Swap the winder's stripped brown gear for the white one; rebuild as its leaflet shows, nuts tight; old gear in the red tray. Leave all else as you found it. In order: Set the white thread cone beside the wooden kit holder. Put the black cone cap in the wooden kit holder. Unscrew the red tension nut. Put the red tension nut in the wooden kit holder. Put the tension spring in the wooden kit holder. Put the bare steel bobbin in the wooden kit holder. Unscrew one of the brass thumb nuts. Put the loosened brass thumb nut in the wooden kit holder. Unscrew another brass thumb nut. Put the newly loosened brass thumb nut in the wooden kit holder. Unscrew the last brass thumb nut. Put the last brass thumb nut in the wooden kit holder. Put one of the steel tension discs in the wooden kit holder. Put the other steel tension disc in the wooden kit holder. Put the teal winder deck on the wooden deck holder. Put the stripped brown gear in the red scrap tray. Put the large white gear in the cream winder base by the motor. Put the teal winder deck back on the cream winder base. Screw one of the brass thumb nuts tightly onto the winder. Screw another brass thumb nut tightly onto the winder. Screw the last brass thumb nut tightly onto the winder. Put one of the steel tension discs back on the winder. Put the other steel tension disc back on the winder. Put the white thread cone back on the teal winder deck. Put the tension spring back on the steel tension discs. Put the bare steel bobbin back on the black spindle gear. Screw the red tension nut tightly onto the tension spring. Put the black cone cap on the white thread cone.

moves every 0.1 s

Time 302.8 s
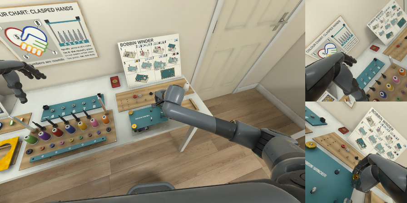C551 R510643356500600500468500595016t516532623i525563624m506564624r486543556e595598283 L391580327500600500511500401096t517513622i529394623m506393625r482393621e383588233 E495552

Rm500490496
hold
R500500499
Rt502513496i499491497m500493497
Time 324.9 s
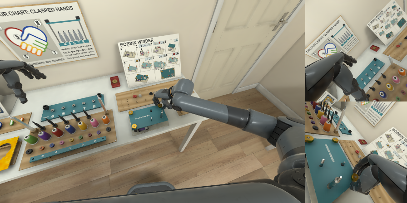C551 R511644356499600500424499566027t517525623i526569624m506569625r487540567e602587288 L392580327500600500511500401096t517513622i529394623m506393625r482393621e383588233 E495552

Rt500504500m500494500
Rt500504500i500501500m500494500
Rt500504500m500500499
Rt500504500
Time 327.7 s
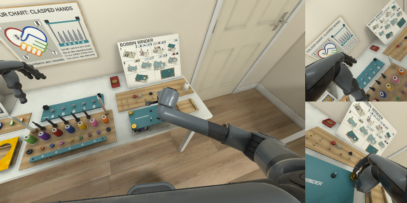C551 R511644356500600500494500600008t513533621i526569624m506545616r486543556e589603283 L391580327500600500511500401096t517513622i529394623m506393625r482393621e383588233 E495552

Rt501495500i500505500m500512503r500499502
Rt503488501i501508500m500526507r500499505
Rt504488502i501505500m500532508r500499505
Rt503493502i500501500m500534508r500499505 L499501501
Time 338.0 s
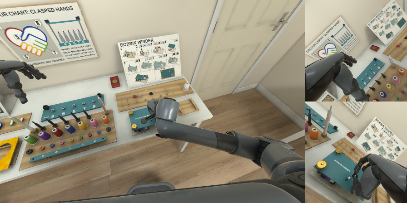C551 R501638335500600500467500595006t518529607i525561609m506544566r487541559e593603279 L391580327500600500511500401096t517513622i529394623m506393625r482393621e383588233 E495552

R495506498
R498507500
R500507500
R501506499
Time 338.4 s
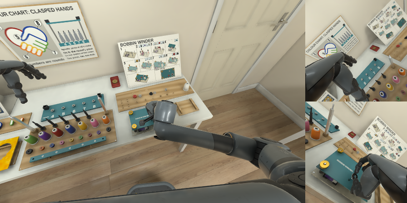C551 R500640334500600500467500595006t518529607i525561609m506544566r487541559e592604278 L392580327500600500511500401096t517513622i529394623m506393625r482393621e383588233 E495552

hold
R500501500
hold
hold
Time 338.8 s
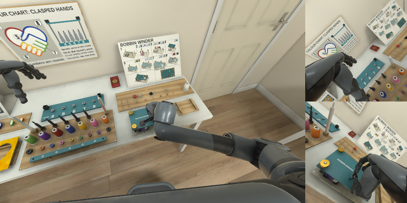C551 R500641334500600500467500595006t518529607i525561609m506544566r487541559e592604278 L391580327500600500511500401096t517513622i529394623m506393625r482393621e383588233 E495552

R500504500
R500509500
R500509499
R500507499
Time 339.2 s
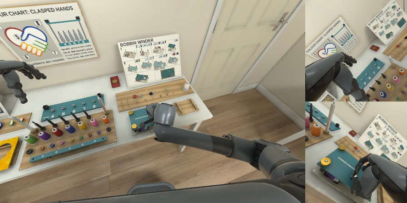C551 R500644334500600500467500595006t518529607i525561609m506544566r487541559e592605277 L391580327500600500511500401096t517513622i529394623m506393625r482393621e383588233 E495552

hold
hold
R500503500
hold
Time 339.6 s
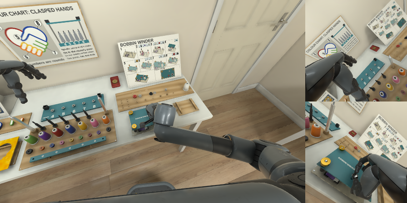C551 R499644334499600500467500595007t517529607i525561609m506544566r487541559e592605277 L391580327500600500511500401096t517513622i529394623m506393625r482393621e383588233 E495552

hold
R501500499
R502498499
R501500499
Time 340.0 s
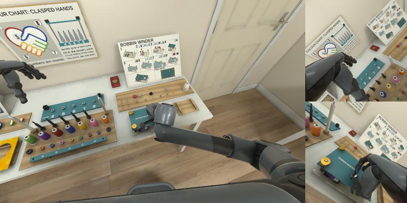C551 R500644334500600500467500595006t518530607i525561609m506544566r487541559e593605277 L392580327500600499511499401096t517513622i529394623m506393625r482393621e383588233 E495552

R501503499e502498501
R501503499
hold
hold
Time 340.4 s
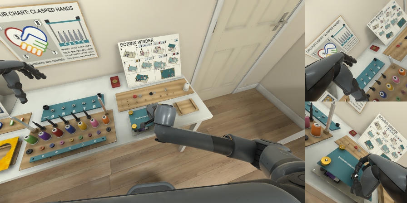C551 R500645334500600500467500595006t518530607i525561609m506544566r487541559e593604277 L391580327500600500511500401096t517513622i529394623m506393625r482393621e383588233 E495552

R500505499
R500509500
R500509500t500502499i500495497m500501499r500501499
R500507500
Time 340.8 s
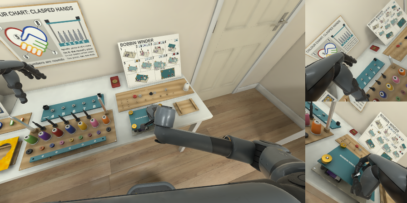C551 R500648334500600500467500595006t518530607i525561609m506544566r487542558e592605277 L391580327500600500511500401096t517513622i529394623m506393625r482393621e383588233 E495552

hold
hold
hold
Rt500502500i500498499
Rt500499500i500499500
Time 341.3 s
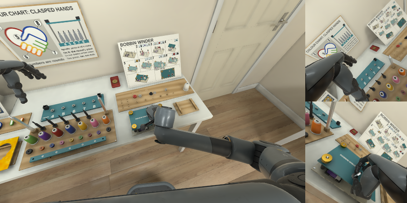C551 R500649334500600500467500595007t517529607i525561609m506545565r487542558e592605276 L391580327500600500511500401096t517513622i529394623m506393625r482393621e383588233 E495552

Ri500501500
Rt500498500i500502500
Rt500497500i500503500
Rt500495500i501506500m500499503r500499503
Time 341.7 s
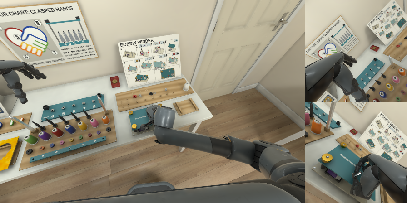C551 R500649334500600500467500595009t517528607i525563609m506545565r487542558e592605277 L391580327500600500511500401096t517513622i529394623m506393625r482393621e383588233 E495552

R500500500t500497500m500500505r500499505
Rm500500506r500499505
Rm500500506r500499505
Rr500499504
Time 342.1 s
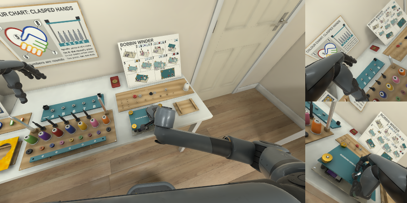C551 R500649334500600500467500595015t517525607i526568609m506544572r487541564e592605276 L391580327500600500511500401096t517513622i529394623m506393625r482393621e383588233 E495552

R500494500m500500503
R500484500
R500476500m500500501
R500473500
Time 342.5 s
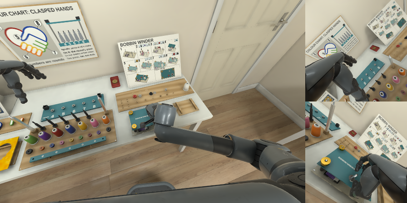C551 R500643334500600500468500595015t517525607i526568609m506544575r487540566e593604278 L391580327500600500511500401096t517513622i529394623m506393625r482393621e383588233 E495552

R500472504
R501471512e499491515
R502480525e497489517
R504497541e494491517
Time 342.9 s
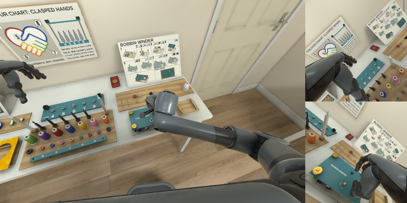C551 R500632340500600500467500595015t517525607i526568609m506544575r487540566e592601283 L391580327500600500511500401096t517513622i529394623m506393625r482393621e383588233 E495552

R504509550e491493517
R504513552e489493517
R504513552e487493517
R505514552e484493517
